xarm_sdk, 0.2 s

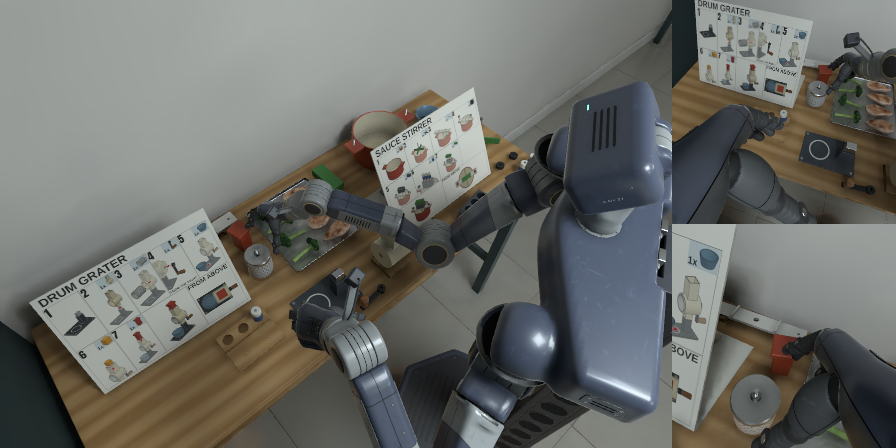R 702 16 140, 17 41 -90, 93 -38 0, 96, tips 16 -12 123, 24 104 125, 6 106 126, -10 40 66, -21 39 59. L 398 215 330, -6 -57 -82, -97 -17 18, 96, tips 15 12 123, 21 -106 124, 4 -106 125, -13 -107 122, -28 -104 102. Base. Camera 208 564 1173, 26 -52 -81, -90 -43 -1
right.set_servo_cartesian([702.4, 15.8, 140.2, -180.0, -26.0, 67.8])
right.set_gripper_position(850)
right.move_thumb(15.5, -11.7, 123.0)
right.move_index(23.7, 104.0, 124.9)
right.move_middle(5.8, 105.6, 125.6)
right.move_ring(-9.9, 40.3, 66.0)
right.move_little(-21.4, 38.9, 59.5)
left.set_servo_cartesian([397.7, 215.0, 330.1, 167.3, -33.1, -73.3])
left.set_gripper_position(850)
left.move_thumb(15.1, 12.0, 123.1)
left.move_index(21.1, -105.7, 124.2)
left.move_middle(4.0, -106.2, 125.3)
left.move_ring(-12.5, -106.9, 121.6)
left.move_little(-28.1, -104.4, 102.2)
base.move(0.0, 0.0, 0.0)

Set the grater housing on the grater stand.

right.set_servo_cartesian([705.9, 23.5, 117.3, -180.0, -26.0, 67.8])
right.set_gripper_position(828)
right.move_thumb(14.5, -4.7, 125.0)
right.move_index(23.7, 100.0, 125.9)
right.move_middle(5.8, 102.6, 125.6)
right.move_ring(-9.9, 40.6, 65.9)
right.move_little(-20.8, 39.0, 59.0)
